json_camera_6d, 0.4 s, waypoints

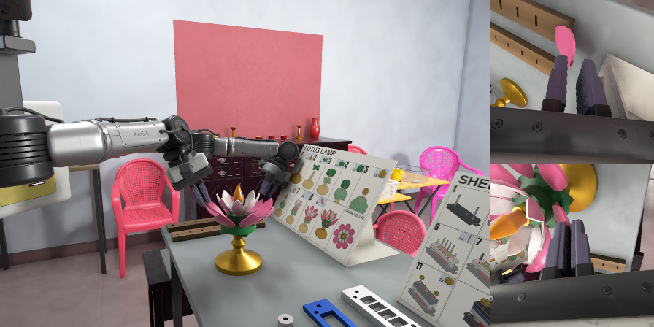R -102 86 754, 42 89 19, -83 46 -32, 4. L 77 107 1153, -47 88 -5, 79 44 42, 14. Base. Camera 1178, 0 -98 -17
{"right": {"position": [-0.102, 0.086, 0.754], "rotation": [0.368, 0.021, -0.930, -0.828, 0.462, -0.317], "gripper": 0.004}, "left": {"position": [0.077, 0.107, 1.153], "rotation": [-0.394, -0.158, 0.905, 0.790, 0.445, 0.422], "gripper": 0.014}, "base": [0.000, 0.000, 0.000]}

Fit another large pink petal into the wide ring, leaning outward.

{"right": {"position": [-0.102, 0.088, 0.754], "rotation": [0.368, 0.021, -0.930, -0.828, 0.462, -0.317], "gripper": 0.000}, "left": {"position": [0.074, 0.112, 1.152], "rotation": [-0.393, -0.159, 0.906, 0.792, 0.442, 0.421], "gripper": 0.014}, "base": [0.000, 0.000, 0.000]}
